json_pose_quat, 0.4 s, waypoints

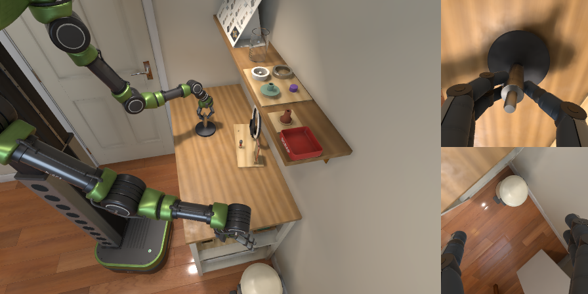R 691 -275 1034, 30 -4 -95, 90 -31 29, 126, tips 0 -75 146, 12 74 147, -12 74 147. L 505 508 936, -8 -4 -100, 97 24 -8, 17, tips 0 19 145, 12 -16 147, -12 -16 147. Base. Camera 639 -552 1917, -2 64 -77, 100 5 1
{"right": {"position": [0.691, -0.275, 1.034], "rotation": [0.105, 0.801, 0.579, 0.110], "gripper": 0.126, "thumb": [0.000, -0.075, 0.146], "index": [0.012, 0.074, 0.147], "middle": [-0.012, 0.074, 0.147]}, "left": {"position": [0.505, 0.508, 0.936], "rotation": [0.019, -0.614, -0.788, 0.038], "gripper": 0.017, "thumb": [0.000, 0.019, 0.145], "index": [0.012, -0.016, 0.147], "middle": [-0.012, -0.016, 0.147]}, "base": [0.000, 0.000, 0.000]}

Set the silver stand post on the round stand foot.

{"right": {"rotation": [0.102, 0.801, 0.581, 0.108]}, "left": {"position": [0.505, 0.508, 0.926], "rotation": [0.019, -0.614, -0.788, 0.037], "gripper": 0.003, "thumb": [0.000, 0.004, 0.140], "index": [0.012, -0.004, 0.142], "middle": [-0.012, -0.002, 0.142]}}
